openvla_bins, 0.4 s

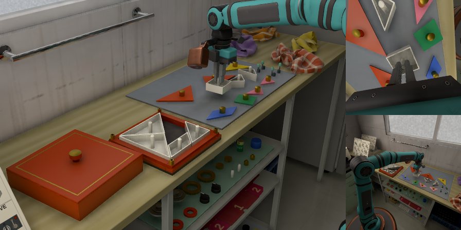R 167 -133 1613, 0 89 46, 70 33 -64, 11. Base. Camera 1507, 1 -89 -46

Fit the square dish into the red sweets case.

93 142 67 128 170 149 0 128 128 128
